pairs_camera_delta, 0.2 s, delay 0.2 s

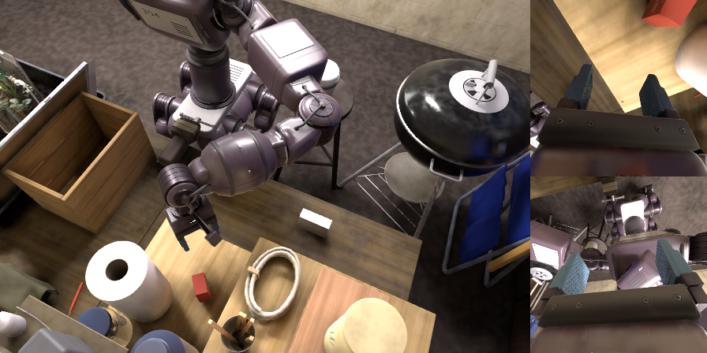R -284 -465 687, -2 51 86, -91 -37 19, 94. L -154 137 846, 11 69 72, -87 41 -26, 66. Camera 995, 2 -51 -86

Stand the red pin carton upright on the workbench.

R: position x=+0 y=+0 z=+0 | L: position x=+2 y=+54 z=-51 rotation rx=-0.7 ry=+6.1 rz=+10.2
